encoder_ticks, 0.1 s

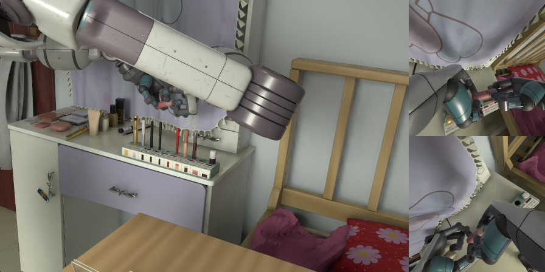R joints 68 59 -61 117 70 -53 124, 654 -115 190, 6 92 -39, 49 -37 -79, 5, tips 24 39 133, 27 75 135, 9 54 82. L joints 78 37 -70 104 70 -54 78, 653 -81 169, -40 -68 -62, -89 12 44, 5, tips 24 -39 133, 27 -74 135, 9 -56 78. Torso joints 487. Base. Camera -440 -879 551, 82 46 -33, 51 -86 8
2824,2719,1356,3374,2848,1450,3459,5,24,39,133,27,75,135,9,54,82,2932,2468,1248,3236,2849,1432,2932,5,24,-39,133,27,-74,135,9,-56,78,487,0,0,2048

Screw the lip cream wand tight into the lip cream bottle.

2871,2679,1359,3324,2976,1293,3554,0,25,47,130,28,68,132,9,55,80,2932,2468,1248,3237,2848,1432,2933,0,26,-52,128,29,-62,128,9,-56,78,487,0,0,2048
